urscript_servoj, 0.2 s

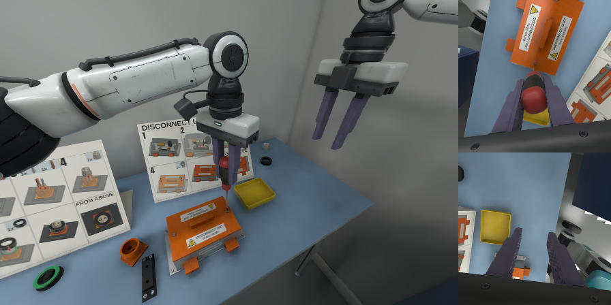R joints 139 47 -118 88 121 -102 108, 450 -299 1158, 0 -1 -100, -95 -30 1, 42. L joints 105 2 -82 75 102 -102 -151, 445 -47 1074, 1 -1 -100, 71 70 0, 29. Torso joints 357. Base. Camera 158 -13 1344, 82 -12 -57, -14 -99 0
servoj([2.4284, 0.8159, -2.0585, 1.5287, 2.1150, -1.7803, 1.8870]) # right
rq_move(172) # right
servoj([1.8348, 0.0342, -1.4285, 1.3021, 1.7856, -1.7737, -2.6275]) # left
rq_move(197) # left
set_torso([0.357])
set_base([0.000, 0.000, 0.0000])

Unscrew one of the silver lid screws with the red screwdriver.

servoj([1.8327, 0.0310, -1.4247, 1.2955, 1.7832, -1.7786, -2.6673]) # left
rq_move(255) # left
set_base([0.000, 0.000, -0.0002])
